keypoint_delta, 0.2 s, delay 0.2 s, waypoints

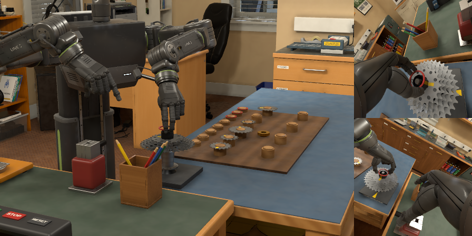R -192 310 1378, 15 96 26, 87 0 -49, 60, tips 13 -10 103, 13 89 104, 5 37 62, -8 34 55, -18 33 50. L -31 411 1446, 0 100 0, -21 0 98, 38, tips 13 -13 105, 20 -64 105, 5 -63 105, -9 -34 54, -18 -33 49. Base. Camera 557, 0 26 97, 100 1 0

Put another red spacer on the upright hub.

R500500500504500498496500502t500500500i499500500m500500499r500500500l500500500 L501500502502500495500500504t500498500i500501500m500501500r501500500l501500501 B500500500
